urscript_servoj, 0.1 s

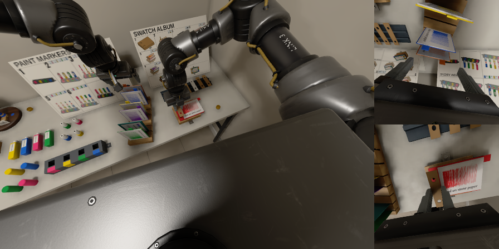R joints 94 10 -113 105 -68 -2 -2, 461 -84 883, 0 0 -100, 11 -99 0, 23. L joints 113 14 -124 102 -55 -5 -11, 598 123 996, 36 -4 -93, 12 99 1, 110. Torso joints 755. Base. Head -18 65. Camera 109 -19 1429, 41 -13 -90, -30 -95 0
servoj([1.6482, 0.1791, -1.9663, 1.8384, -1.1852, -0.0271, -0.0431]) # right
rq_move(202) # right
servoj([1.9758, 0.2447, -2.1588, 1.7782, -0.9582, -0.0810, -0.1940]) # left
rq_move(0) # left
set_torso([0.755])
set_base([0.000, 0.000, 0.0000])
set_head([-0.3096, 1.1292])

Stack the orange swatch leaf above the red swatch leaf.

servoj([1.6477, 0.1790, -1.9661, 1.8418, -1.1857, -0.0288, -0.0397]) # right
rq_move(213) # right
servoj([1.9542, 0.2351, -2.1560, 1.7678, -0.9349, -0.1158, -0.2071]) # left
set_base([0.000, 0.000, -0.0001])
